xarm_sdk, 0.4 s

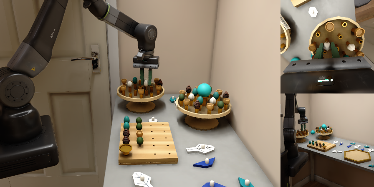R 605 109 148, 0 0 -100, -81 59 0, 23. Base. Camera 149 -915 559, 35 85 -39, 92 -39 -1
arm.set_servo_cartesian([605.0, 108.8, 148.1, 179.8, 0.0, -126.1])
arm.set_gripper_position(174)
base.move(0.0, 0.0, 0.0)

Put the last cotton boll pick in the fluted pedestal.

arm.set_servo_cartesian([604.7, 108.8, 126.8, 179.8, 0.1, -126.1])
arm.set_gripper_position(144)
base.move(-0.1, 0.1, 0.0)
